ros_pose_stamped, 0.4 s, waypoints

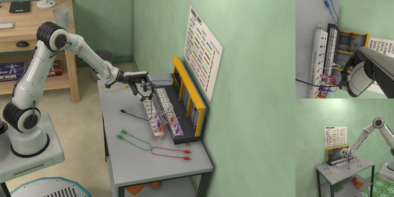R 706 39 935, 30 -81 -50, 95 30 8, 0, tips 25 51 154, 26 79 156, 9 64 89, -14 61 79, -31 60 72. Base. Camera 66 -1074 2033, 37 66 -65, 89 -45 4
pose: {position: {x: 0.7060, y: 0.0391, z: 0.9349}, orientation: {x: 0.525, y: 0.687, z: -0.269, w: 0.424}}
gripper: {position: 0.0000}
thumb: {thumb_x: 0.0248, thumb_y: 0.0512, thumb_z: 0.1539}
index: {index_x: 0.0260, index_y: 0.0790, index_z: 0.1564}
middle: {middle_x: 0.0094, middle_y: 0.0637, middle_z: 0.0890}
ring: {ring_x: -0.0142, ring_y: 0.0607, ring_z: 0.0794}
little: {little_x: -0.0311, little_y: 0.0597, little_z: 0.0721}
base: {forward: 0.0000, left: 0.0000, turn_left: 0.000}

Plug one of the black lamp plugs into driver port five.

pose: {position: {x: 0.7230, y: 0.0164, z: 0.8977}, orientation: {x: 0.531, y: 0.683, z: -0.285, w: 0.413}}
gripper: {position: 0.0002}
thumb: {thumb_x: 0.0268, thumb_y: 0.0637, thumb_z: 0.1484}
index: {index_x: 0.0287, index_y: 0.0660, index_z: 0.1490}
middle: {middle_x: 0.0094, middle_y: 0.0637, middle_z: 0.0889}
ring: {ring_x: -0.0148, ring_y: 0.0604, ring_z: 0.0797}
little: {little_x: -0.0304, little_y: 0.0593, little_z: 0.0725}
base: {forward: -0.0001, left: 0.0001, turn_left: 0.000}
